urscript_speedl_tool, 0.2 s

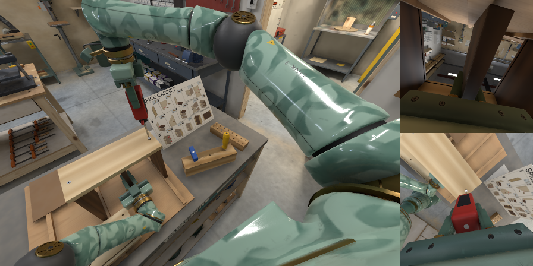R -199 267 414, 1 100 1, -23 0 97, 42. L -304 569 320, -66 -13 74, -75 0 -66, 16. Base. Head -30 45. Camera 1554, 0 71 71, 100 0 0

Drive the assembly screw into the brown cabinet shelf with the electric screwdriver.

speedl(in_tool([0.000, 0.000, 0.000, 0.00, 0.00, 0.00]), a=5) # right
rq_move(252) # right
speedl(in_tool([0.000, 0.000, 0.000, 0.00, 0.00, 0.00]), a=5) # left
rq_move(254) # left
set_base([0.000, 0.000, 0.00])
set_head([0.00, 0.00])
